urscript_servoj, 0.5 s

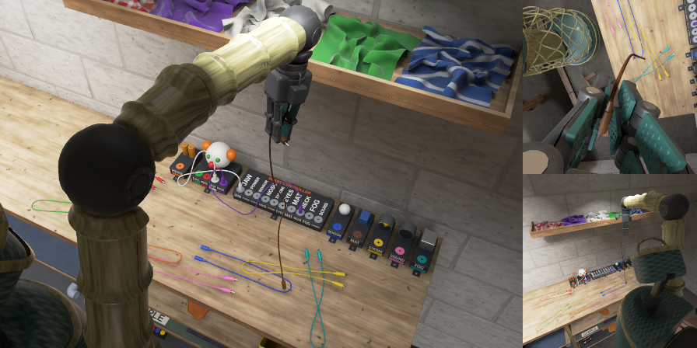R joints 169 0 -14 89 5 -91 118, 629 -323 1520, -18 9 -98, 72 -66 -20, 11. Torso joints 747. Camera -117 -545 2249, 63 22 -75, 33 -95 0
servoj([2.9436, -0.0065, -0.2451, 1.5620, 0.0952, -1.5905, 2.0521])
rq_move(229)
set_torso([0.747])

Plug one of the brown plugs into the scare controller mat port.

servoj([2.9073, -0.0906, -0.1725, 1.6671, 0.2133, -1.2580, 2.0975])
rq_move(255)
